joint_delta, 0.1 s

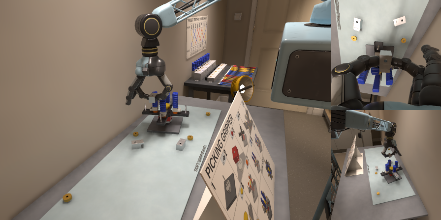R joints 67 81 70 118 -91 67 32, 598 -139 189, 0 1 -100, 95 30 0, 21, tips 0 -25 158, 30 95 176, 0 20 160, -30 102 174. Torso joints 698. Camera 173 515 505, 44 -79 -43, -88 -47 -4

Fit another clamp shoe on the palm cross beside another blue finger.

R494519478493471489508485t500504498i500500500m500492496r500506495
